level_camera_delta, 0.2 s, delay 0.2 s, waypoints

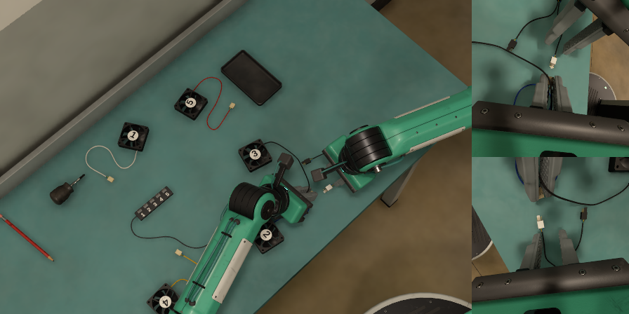R 166 1444 517, -21 97 9, -58 -20 79, 26. L 107 1443 474, 59 73 33, 66 -21 -72, 9. Base. Camera 1489, -3 93 36, 100 4 0

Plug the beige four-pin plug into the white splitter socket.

R498517492484504484500 L498515495524516510491 B499499500
